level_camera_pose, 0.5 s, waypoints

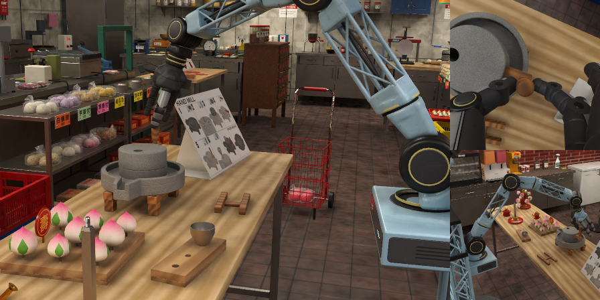R -204 305 1719, -32 95 1, -8 -4 100, 19, tips 0 -23 175, 30 95 176, 0 20 177, -30 94 176. Camera 539, 1 22 97, 100 -3 0
R449576680468595501492496600019t500500500i500500500m500500500r500500500

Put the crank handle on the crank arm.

R449580680468595501492496600005t500512495m500481493
